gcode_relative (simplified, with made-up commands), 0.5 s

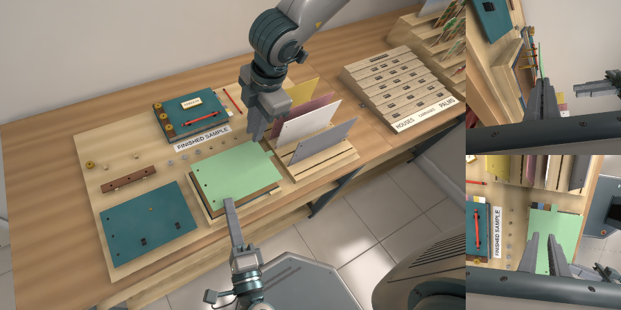R 504 50 186, 0 0 -100, -100 1 0, 18. L 401 173 82, 96 -26 0, 0 0 100, 2. Base. Camera 201 310 695, 45 -30 -84, -47 -88 6

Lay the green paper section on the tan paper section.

T1 G91 G1 X24.2 Y-108.5 Z-0.6
T2 G91 G1 X0.4 Y0.9 Z-9.2 A0.0 B0.0 C0.0 S0.0
